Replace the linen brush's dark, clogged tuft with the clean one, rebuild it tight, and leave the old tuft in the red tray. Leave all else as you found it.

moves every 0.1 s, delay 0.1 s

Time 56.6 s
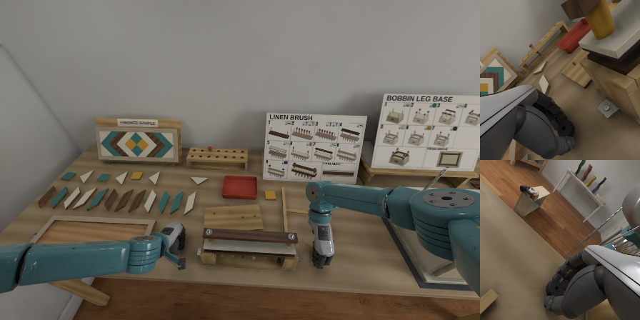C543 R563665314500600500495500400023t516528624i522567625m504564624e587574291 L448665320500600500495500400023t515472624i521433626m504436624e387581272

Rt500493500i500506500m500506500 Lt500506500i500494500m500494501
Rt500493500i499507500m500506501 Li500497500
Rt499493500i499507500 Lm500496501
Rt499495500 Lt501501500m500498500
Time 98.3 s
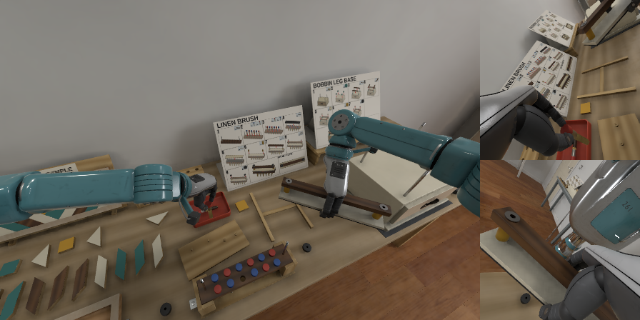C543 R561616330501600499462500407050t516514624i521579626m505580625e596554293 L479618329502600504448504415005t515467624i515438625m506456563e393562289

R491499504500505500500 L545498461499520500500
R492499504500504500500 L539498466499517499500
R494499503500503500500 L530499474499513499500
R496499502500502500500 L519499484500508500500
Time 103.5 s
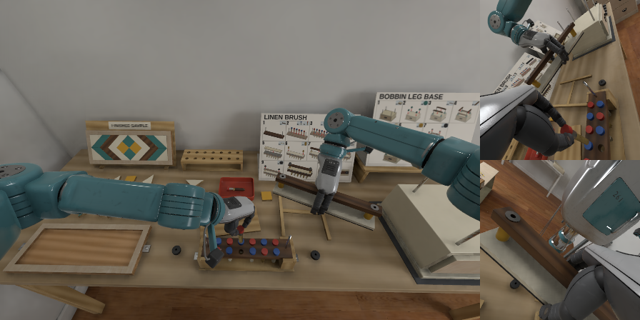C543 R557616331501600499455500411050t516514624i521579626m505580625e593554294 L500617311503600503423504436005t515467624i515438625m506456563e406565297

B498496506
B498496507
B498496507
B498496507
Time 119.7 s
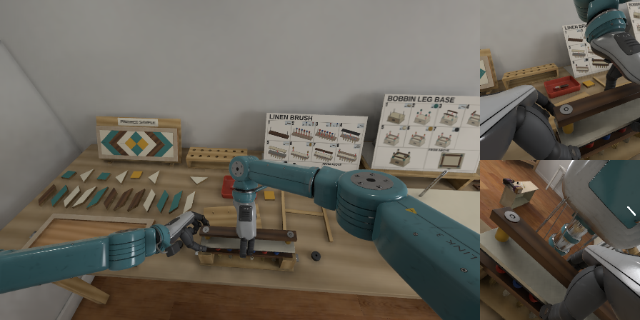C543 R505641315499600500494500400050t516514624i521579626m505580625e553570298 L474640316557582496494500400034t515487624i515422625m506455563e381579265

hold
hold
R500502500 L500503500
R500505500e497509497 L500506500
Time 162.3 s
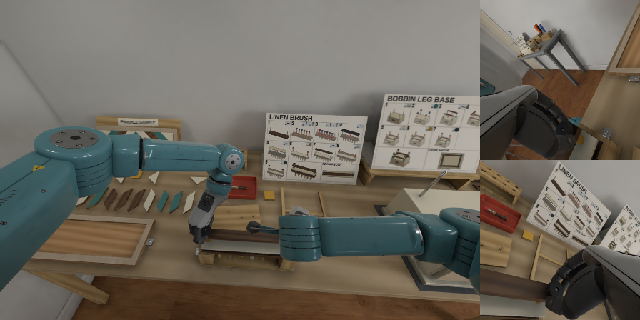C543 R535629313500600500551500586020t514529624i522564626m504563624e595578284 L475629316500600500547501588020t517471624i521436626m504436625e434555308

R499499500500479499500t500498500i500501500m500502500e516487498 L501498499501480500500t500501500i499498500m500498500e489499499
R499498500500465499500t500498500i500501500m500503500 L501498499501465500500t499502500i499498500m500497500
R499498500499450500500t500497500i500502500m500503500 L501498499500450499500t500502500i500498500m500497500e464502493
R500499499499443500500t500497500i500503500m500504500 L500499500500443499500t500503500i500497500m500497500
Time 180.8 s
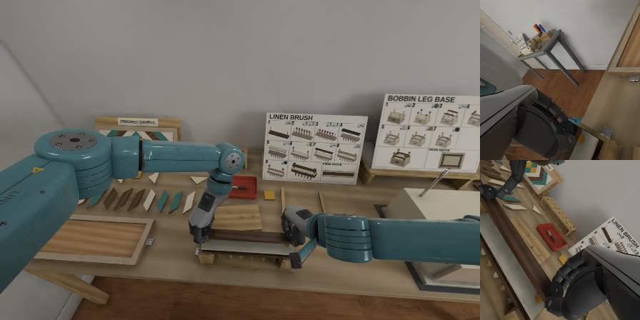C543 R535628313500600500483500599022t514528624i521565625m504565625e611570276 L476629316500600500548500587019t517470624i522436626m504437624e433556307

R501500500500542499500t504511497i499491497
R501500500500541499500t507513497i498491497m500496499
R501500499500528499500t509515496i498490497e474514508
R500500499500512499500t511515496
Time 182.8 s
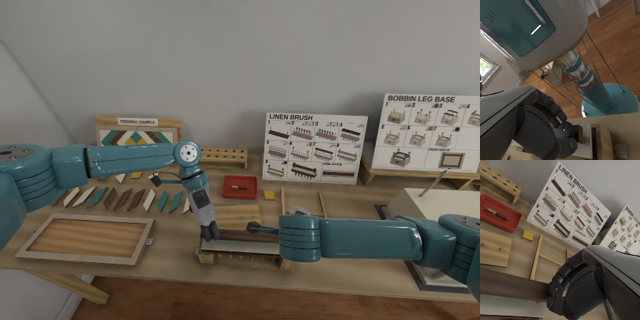C543 R535628313500600500551500586019t513529623i521564625m504563624e594581283 L476628316500600499446501584031t516476624i521430625m504431625e411559301

Lt499499500m500502500
L500501500500502500500t499494500i500506500m500506500
L500500500500504500500
Rt504514495 L500500500500508500500t500495500i500506500m500505500
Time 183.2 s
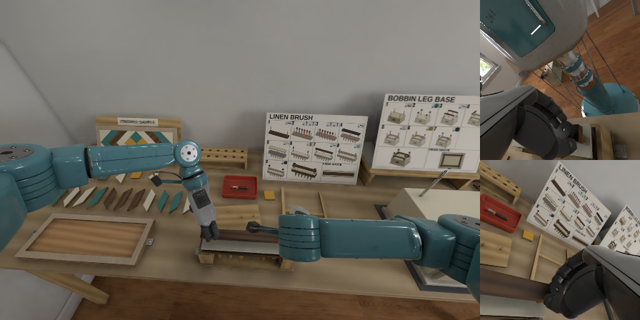C543 R535628313500600500552500586019t518530624i522564625m503563624e594581283 L476628316500600499447500585027t515475625i521432626m504433626e411559302

L500500500500514500500t500497499i500502499m500501499
L500500499500525500500t501490497i500507498m500502499
L500500500501535500500t501483495i500511496m501504498e529496510
L500500500501540501500t500482494i499512496
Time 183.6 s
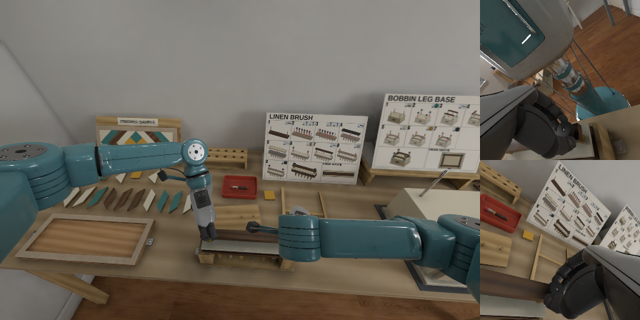C543 R535628313500600500552500586019t518530623i522564625m503563624e594581283 L476628316500600500473501596021t517472624i521435625m504437625e420558304

Rt503514496 L501499500500542501500t499482494i499513496m500505498
L500499499500542501500t496483495
L499499500500541501500t493484495e525493505
L499499500500528501500t491484495m501503499
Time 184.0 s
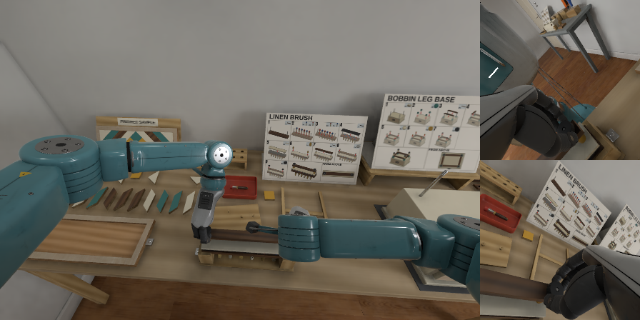C543 R535628313500600500552500586019t518529623i522564625m503563624e594581283 L476629316500600500525500597018t522470624i521435625m503439624e429558307

Rt502514496m501498499 L501499500500512500500
Lt490484495
hold
Rt502512497i499490497 Lt490487496i500510497
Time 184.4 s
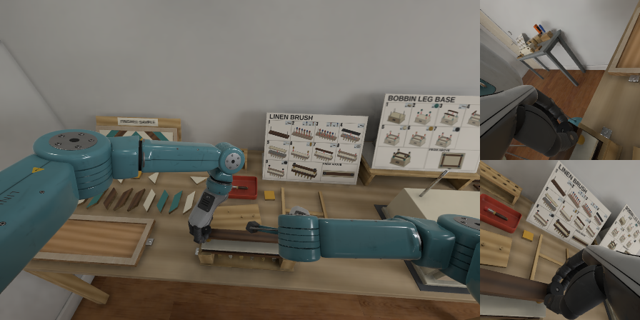C543 R535628313500600500552500585019t517529624i522564625m504564624e594581283 L476628316500600500548500587017t522469624i521436625m503438625e433556307

Rt501505499i499496499m500499500 Lt496495499i500504499m500502500
Rt500499500i500501500m500501500 L501500499t500501500i500499500m500499500
Ri500501500 Lt500501500
Rt500499500i500502500m500502500 Lt499502500i500498500m500498500
Rt500498500i500502500m500503500 Lt498502500i500498500m500497500
Rt500495500i500505500m500505500 Lt498505500i500496500m500495500
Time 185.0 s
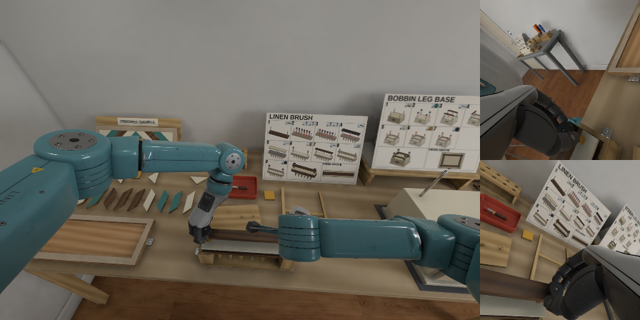C543 R535628313500600500552500585023t517527624i522566625m504565624e594581283 L476628316500600500549500587021t524471624i521434625m503437625e433556307

Rt499492500i500508500m500507500 Lt494510500i500492500m500490500
Ri499506500m500506501 Lt493509500i500494500m501492500
Rm500504501 Lt494505500
Rt499499501 Lt497501500
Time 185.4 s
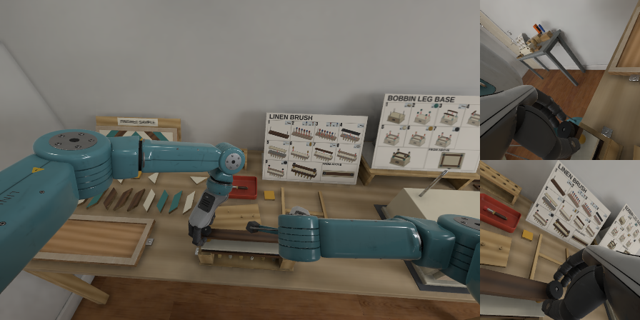C543 R535628313500600500552500585037t516521624i522574625m504572625e594581283 L476628316500600500549500587037t519480624i521427625m503428625e433556308

Lm500499500
R500499500t499500500m500501500 L500499500
R500494500 L500494500t499500500
R500486500 L500486500
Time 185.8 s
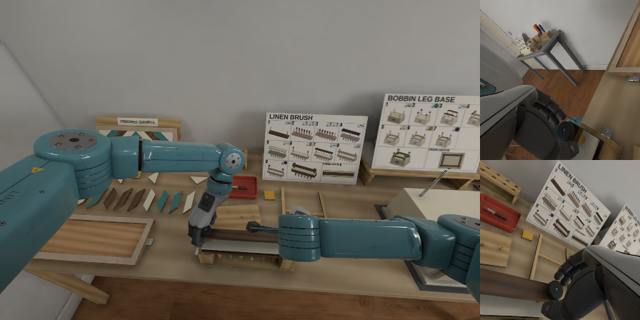C543 R535628312500600500552500585040t515519624i521574625m504574625e594581283 L476628316500600500549500587040t516481624i521426625m504426625e433556308

R503475500500497500500e505481508 L497475500500498500500
R507466500500494500500e513465511 L492466501500494500500
R519461499500485500500e533453501 L481461501500485500500
R531460498499475500500e553452480 L469460502500475500500
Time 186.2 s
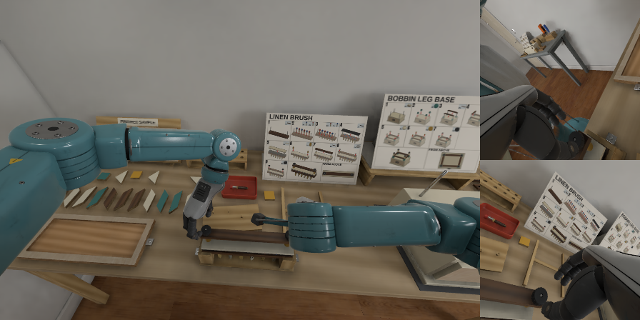C543 R537616313500600500546500589040t515519624i521574625m504575625e597573286 L474616316500600500543500590040t515481624i521426625m504426625e429551308

R533467497499474500500e554461467 L468467502500474500500
R526476498500479500500 L474476501499479500500
R515487499500488500500 L485488501499488500500
L494496501
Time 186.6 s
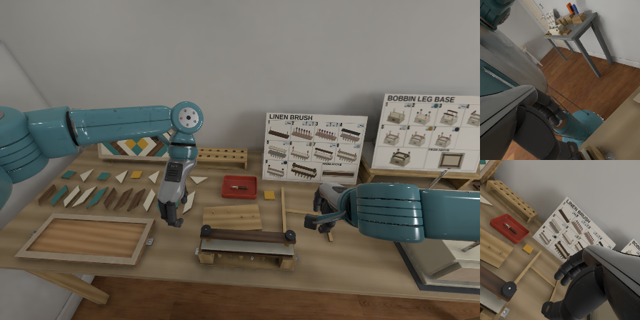C543 R549604312500600500515500599040t515519624i521574625m504575625e617557276 L461604317500600500511500599040t515481624i521426625m504426625e412544304

hold
hold
R500500500500500500500
hold
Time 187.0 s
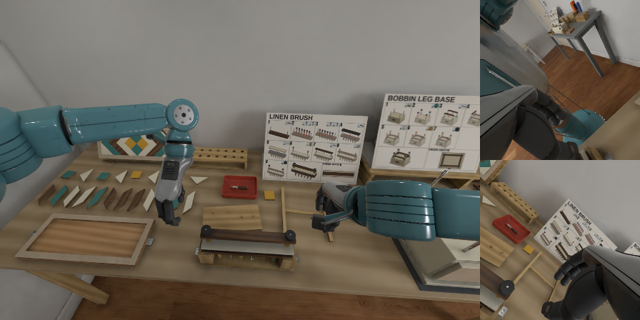C543 R550603312500600500513500599040t515519624i521574625m504575625e619556273 L461603317500600500510500600040t515481624i521426625m504426625e411544303

hold
hold
hold
hold
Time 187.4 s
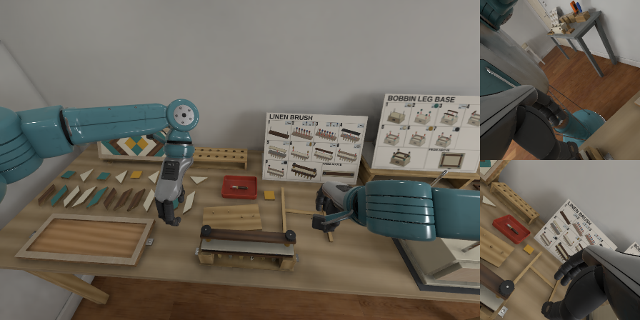C543 R550603312500600500513500599040t515519624i521574625m504575625e619556273 L461603317500600500510500600040t515481624i521426625m504426625e411544303

hold
hold
hold
hold
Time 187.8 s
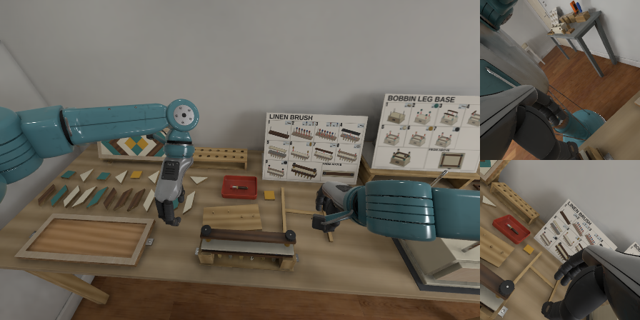C543 R550603312500600500513500599040t515519624i521574625m504575625e619556273 L461603317500600500510500600040t515481624i521426625m504426625e411544303

done
